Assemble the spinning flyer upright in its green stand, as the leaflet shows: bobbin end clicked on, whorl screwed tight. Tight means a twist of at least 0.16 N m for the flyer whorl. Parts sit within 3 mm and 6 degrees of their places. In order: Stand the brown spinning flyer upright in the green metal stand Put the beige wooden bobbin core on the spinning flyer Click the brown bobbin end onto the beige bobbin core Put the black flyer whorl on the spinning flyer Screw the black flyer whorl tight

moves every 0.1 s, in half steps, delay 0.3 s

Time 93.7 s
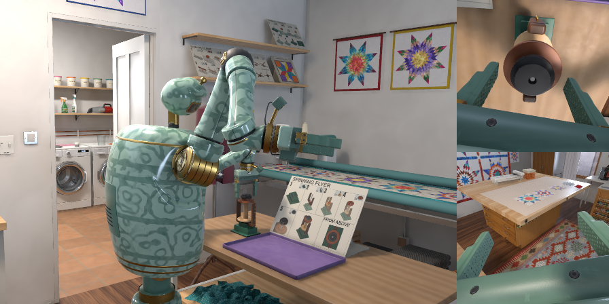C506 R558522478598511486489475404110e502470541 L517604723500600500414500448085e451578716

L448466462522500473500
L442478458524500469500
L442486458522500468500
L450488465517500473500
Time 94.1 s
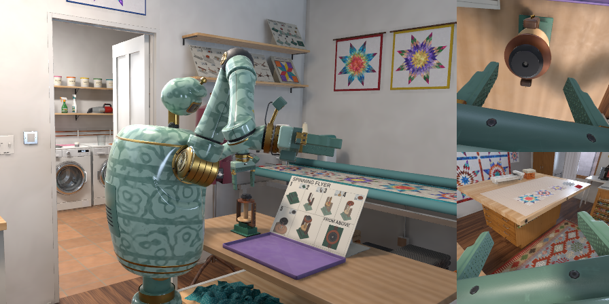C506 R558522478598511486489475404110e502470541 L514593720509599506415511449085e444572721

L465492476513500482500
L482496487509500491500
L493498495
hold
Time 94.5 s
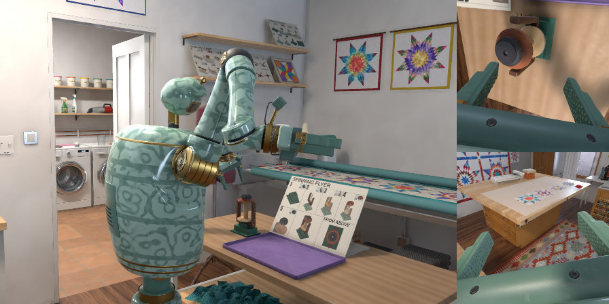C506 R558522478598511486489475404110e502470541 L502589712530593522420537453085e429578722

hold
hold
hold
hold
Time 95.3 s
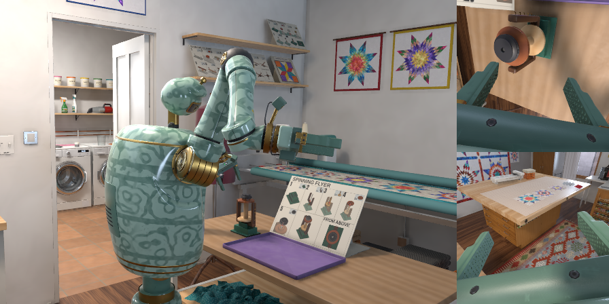C506 R558522478598511486489475404110e502470541 L500589710534590526422542454085e426578721

hold
hold
hold
hold
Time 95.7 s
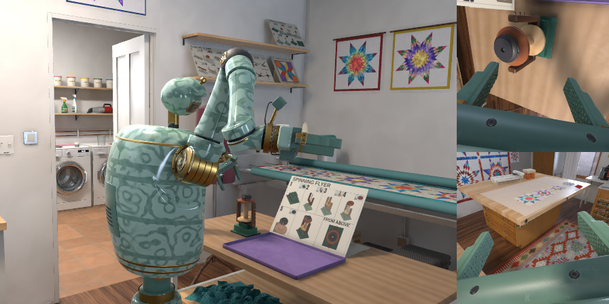C506 R558522478598511486489475404110e502470541 L500589710534590526422542454085e426578721

done
